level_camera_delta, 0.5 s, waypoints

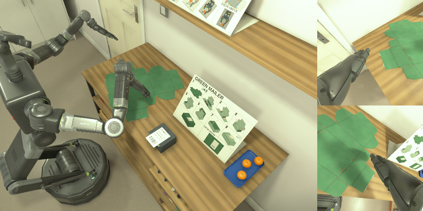R -163 956 864, -35 93 -13, 87 37 32, 29, tips 55 104 74, 26 143 97, 4 153 102, -17 145 98, -39 120 89. L -407 957 1373, -1 92 -39, -89 -19 -42, 29, tips 55 -104 74, 27 -143 97, 5 -153 102, -17 -145 97, -39 -121 88. Base. Camera 1932, 0 78 63, 100 0 0

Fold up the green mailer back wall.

R501500499500500500500t500500500m500500500r500500500l499502497 L636499386531540534501t500500500i500500500m500500500r500500500l499498497 B500500500
